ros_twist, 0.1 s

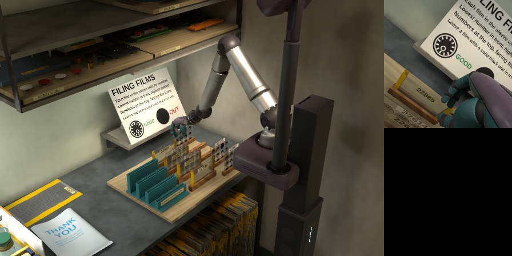R 598 -8 194, 17 1 -98, 98 7 18, 16, tips 16 32 124, 23 64 125, 7 63 125, -10 42 58, -22 40 53. Camera -699 1371 1275, 58 -66 -48, -75 -66 0

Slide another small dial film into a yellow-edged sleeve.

twist: {linear: {x: 0.137, y: -0.201, z: 0.007}, angular: {x: 0.00, y: -0.01, z: -0.14}}
gripper: {position: 0.019}
thumb: {thumb_x: 0.000, thumb_y: 0.000, thumb_z: 0.000}
index: {index_x: 0.000, index_y: 0.000, index_z: 0.000}
middle: {middle_x: 0.000, middle_y: -0.015, middle_z: -0.002}
ring: {ring_x: 0.000, ring_y: 0.000, ring_z: 0.000}
little: {little_x: 0.000, little_y: 0.000, little_z: 0.000}
